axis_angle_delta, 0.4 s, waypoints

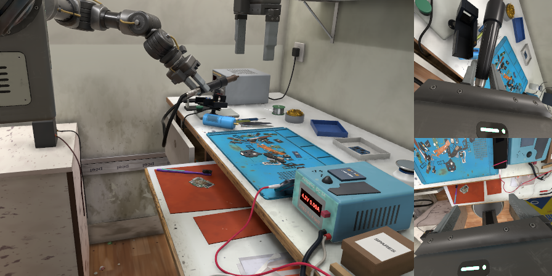R 531 -44 1070, 0 0 -100, 0 -100 0, 110. L 595 384 896, 68 -13 -72, 36 -80 49, 28. Camera 136 -715 1147, 38 86 -33, 92 -39 3

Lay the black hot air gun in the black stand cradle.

right position: 0.0 -0.1 0.0; rotation: 0.61 -0.71 -0.36 0.1
left position: -1.4 2.3 -2.7; rotation: -0.76 -0.65 -0.05 4.7; gripper: 0.0
